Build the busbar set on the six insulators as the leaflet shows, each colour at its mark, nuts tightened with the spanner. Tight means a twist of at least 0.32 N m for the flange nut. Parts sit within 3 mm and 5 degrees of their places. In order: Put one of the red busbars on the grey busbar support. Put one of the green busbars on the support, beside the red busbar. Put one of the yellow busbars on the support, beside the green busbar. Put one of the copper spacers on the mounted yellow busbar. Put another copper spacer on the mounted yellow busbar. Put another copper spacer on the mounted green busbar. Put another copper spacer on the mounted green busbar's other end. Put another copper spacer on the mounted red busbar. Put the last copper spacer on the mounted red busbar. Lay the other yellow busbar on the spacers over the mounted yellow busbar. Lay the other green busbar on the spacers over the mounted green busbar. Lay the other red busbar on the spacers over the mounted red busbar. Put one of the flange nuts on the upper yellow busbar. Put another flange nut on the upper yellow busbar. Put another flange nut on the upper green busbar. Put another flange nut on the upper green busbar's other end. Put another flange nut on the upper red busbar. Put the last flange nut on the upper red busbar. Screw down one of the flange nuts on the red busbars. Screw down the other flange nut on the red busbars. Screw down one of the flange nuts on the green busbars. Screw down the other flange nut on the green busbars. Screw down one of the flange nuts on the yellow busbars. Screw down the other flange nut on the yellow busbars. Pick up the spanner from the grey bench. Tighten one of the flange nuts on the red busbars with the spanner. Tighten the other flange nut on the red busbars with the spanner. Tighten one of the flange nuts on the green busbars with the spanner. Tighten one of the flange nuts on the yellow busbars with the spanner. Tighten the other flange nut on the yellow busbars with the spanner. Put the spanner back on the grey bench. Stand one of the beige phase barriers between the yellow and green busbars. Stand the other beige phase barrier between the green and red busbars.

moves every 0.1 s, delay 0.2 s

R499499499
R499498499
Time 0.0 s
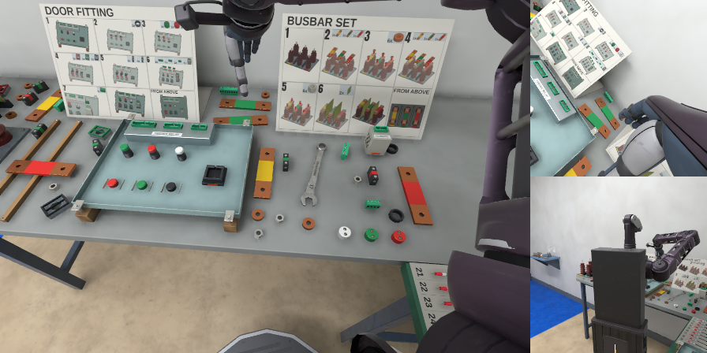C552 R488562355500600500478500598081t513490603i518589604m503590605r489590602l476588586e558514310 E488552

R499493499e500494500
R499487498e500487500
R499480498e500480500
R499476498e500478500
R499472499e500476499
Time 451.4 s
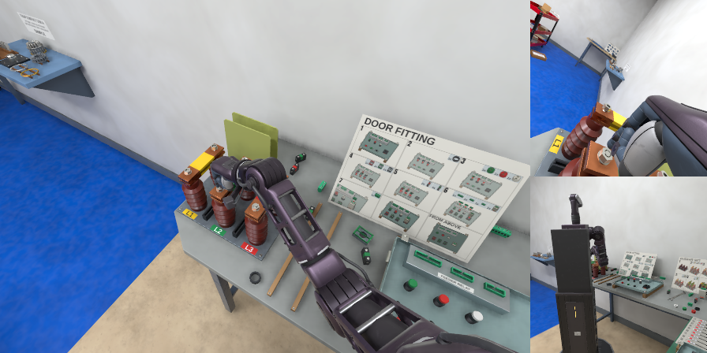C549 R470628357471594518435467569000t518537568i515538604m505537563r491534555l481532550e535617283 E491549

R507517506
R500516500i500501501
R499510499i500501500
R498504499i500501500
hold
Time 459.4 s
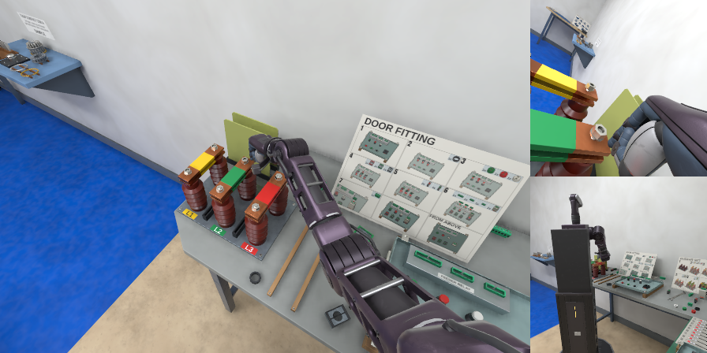C549 R490634385476594524455467583000t518537567i514540605m505537563r491534555l481532550e536608294 E491549

hold
hold
R498499499
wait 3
R495499493
R491499489
R484499488
R479499491
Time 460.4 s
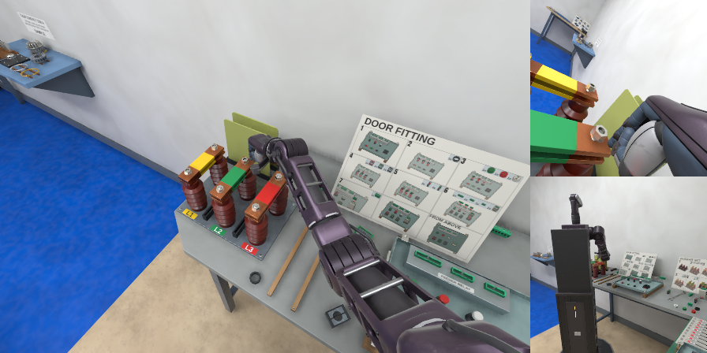C549 R489634384476594524455467583000t518537567i514540605m505537563r491534555l481532550e535609293 E491549

R473499493500499501500
R471499496
R485499505i499506502
R502500510
R516500509
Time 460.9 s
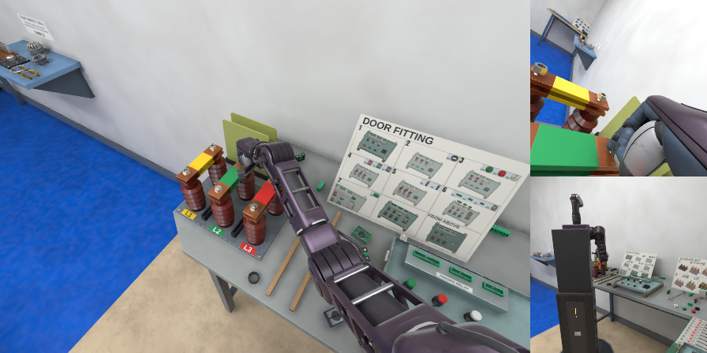C549 R481633382476594525455467583000t518537567i515539604m505537563r491534555l481532550e530609293 E491549

R521500506i500501501
R522499502
R520500497i500496499
R510500491i500496499
R497499489i500497499
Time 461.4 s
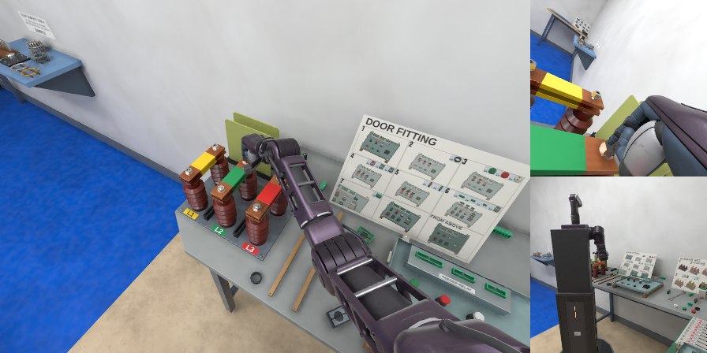C549 R489634385476594525455467583000t518537567i514545606m505537563r491534555l481532550e535608294 E491549

R485499490i500498499
R478500492
R474500495
R478500500i499505502
R490500506
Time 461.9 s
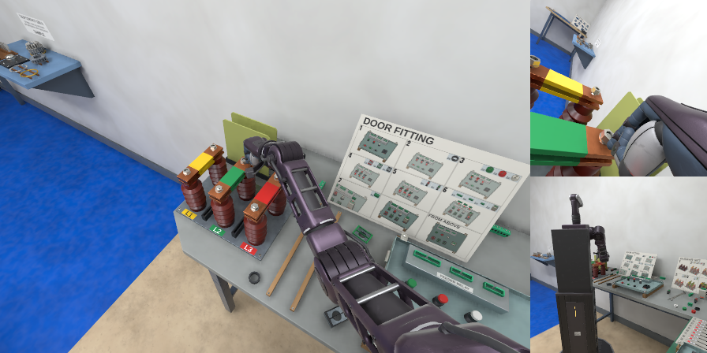C549 R483633382476594525455467583000t518537567i515535602m505537563r491534555l481532550e530610292 E491549

R504500509
R514499508
R519500505
R521500502i500502501
R520500498i500497499
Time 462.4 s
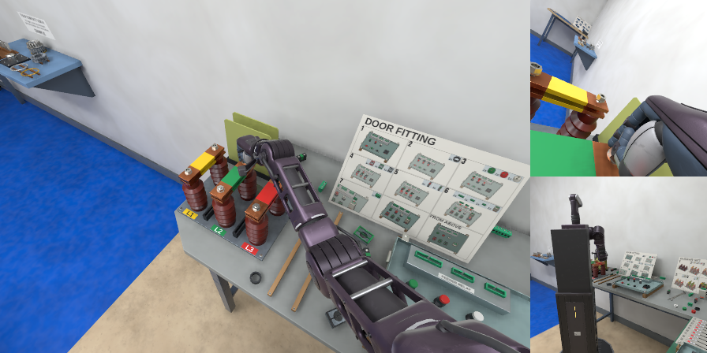C549 R483634385475594524455467583000t518537567i514543605m505537563r491534555l481532550e531608294 E491549

R509499492
R497499489i501494498
R485499490
R479500492i500501501
R474500494i500501501
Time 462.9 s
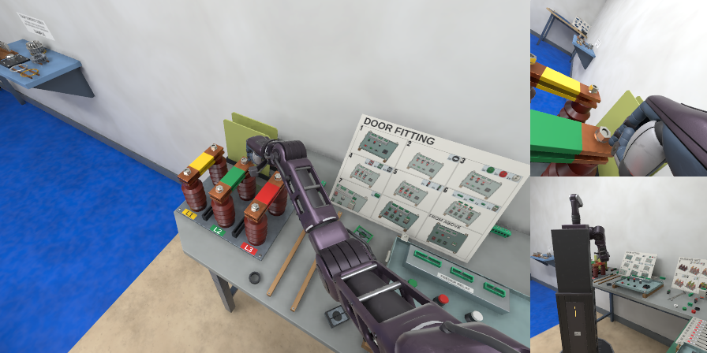C549 R488634383476594525456467583000t518537567i514542605m505537563r491534555l481532550e533610292 E491549

R475500498i499504502
R488500506i499505502
R502500509
R515499509
R520499506
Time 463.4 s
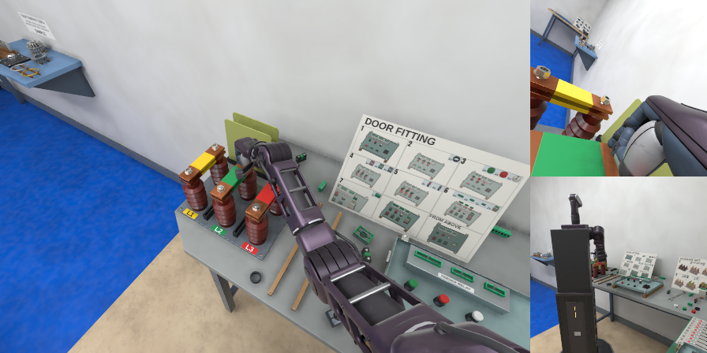C549 R482634384476594524455467583000t518537567i514540605m505537563r491534555l481532550e530608293 E491549

R521499502
R519500497i500496499
R509500491i501492498
R498500489i501494498
R485499490i500498499
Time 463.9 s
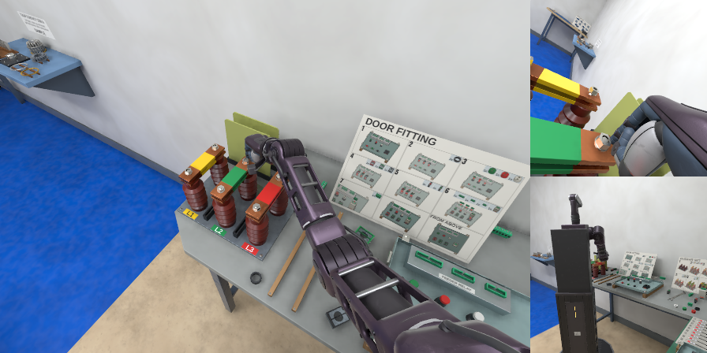C549 R489634385476594524455467583000t518537567i514543605m505537563r491534555l481532550e534609292 E491549

R478500492i500501500
R475500495
R480500501i499506503
R492500506i499505502
R504500508i500501500
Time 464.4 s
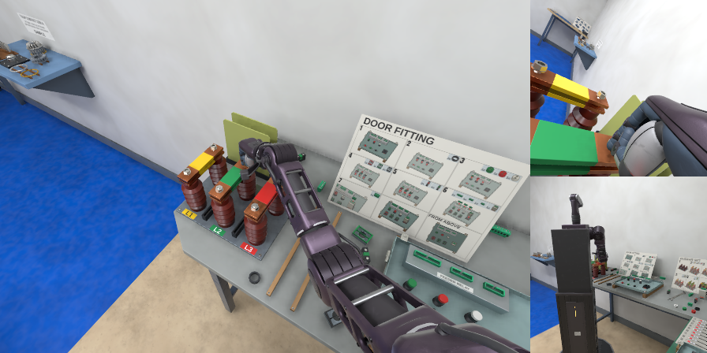C549 R482634382476594525455467583000t518537567i515539604m505537563r491534555l481532550e529610292 E491549

R514499508i500499500
R519499506i500498500
R521499503
R520500498
R509500491i501492498
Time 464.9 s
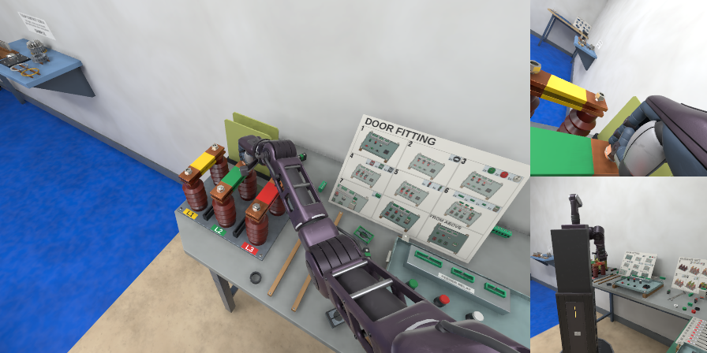C549 R486634385476594525455467583000t518537567i514547606m505537563r491534555l481532550e532608294 E491549

R497499488e504507493
R485499490i500499500
R479500493i500501500
R475500495
R480501501i499506502
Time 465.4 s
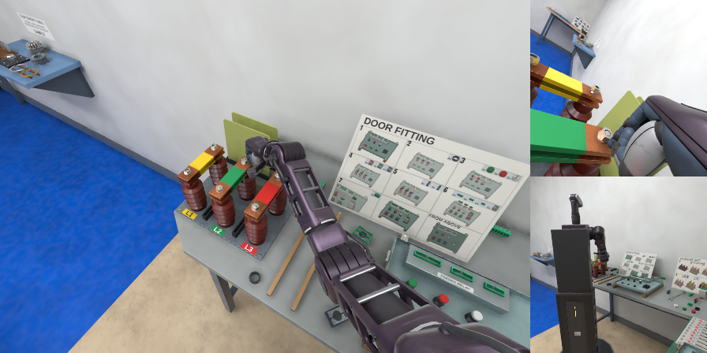C549 R486634383476594525456467583000t518537567i515535603m505537563r491534555l481532550e531610292 E491549

R492501506
R503500508
R513498508
R518499505
R521499502i499502501
